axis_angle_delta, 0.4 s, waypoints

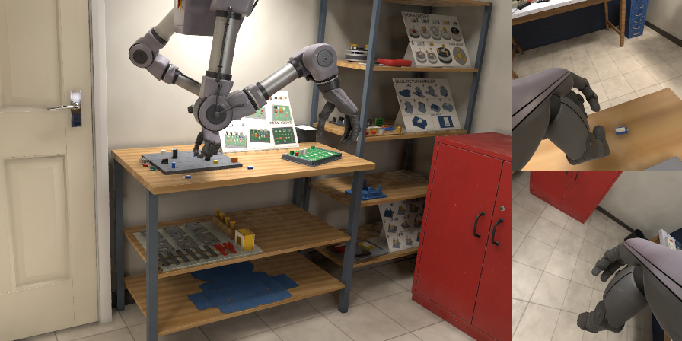R 313 -287 283, -21 -5 -98, 98 0 -21, 60, tips 15 9 125, 24 84 126, 5 84 125, -14 85 122, -36 84 110. L 26 276 79, -42 -3 -91, -28 96 10, 11, tips 16 -28 109, 22 -64 110, 5 -44 74, -11 -40 66, -27 -38 60. Base. Camera -269 -1559 564, 26 93 -27, 96 -26 6

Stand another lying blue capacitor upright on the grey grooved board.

right position: 0.0 0.1 0.0; rotation: 0.71 -0.70 0.10 0.1; gripper: 6.0; thumb: 0.0 0.0 0.0; index: 0.0 0.0 0.0; middle: 0.0 -0.1 0.0; ring: 0.0 0.1 0.0; little: 0.0 0.0 0.0
left position: -0.2 0.0 -4.9; gripper: 1.1; thumb: 0.0 0.0 0.0; index: 0.0 -0.1 0.0; middle: 0.0 0.0 0.1; ring: 0.0 0.0 0.0; little: 0.0 0.0 0.1
base: 0.0 0.0 0.0
